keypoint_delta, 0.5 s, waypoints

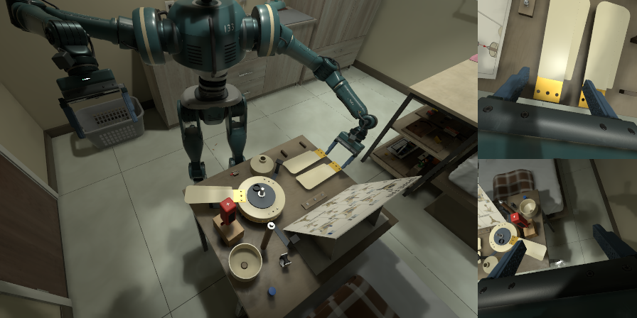R -303 369 404, 35 74 -58, -85 -1 -52, 110. L 480 767 652, -40 88 -25, -53 0 85, 87. Base. Camera 1607, 3 77 64, 100 -4 0

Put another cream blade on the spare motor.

R500500500 L475559485501501500501500500 B500500500
